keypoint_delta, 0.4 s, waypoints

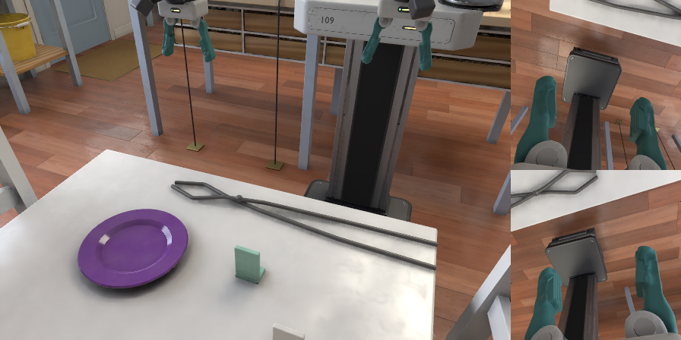R -124 235 707, 0 100 0, -92 0 39, 72. L 216 212 597, 0 100 0, -92 0 39, 72. Camera 1227, 0 58 82, 100 1 0

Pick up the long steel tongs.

R501558500499499500499499500 L500556500500501500500501500
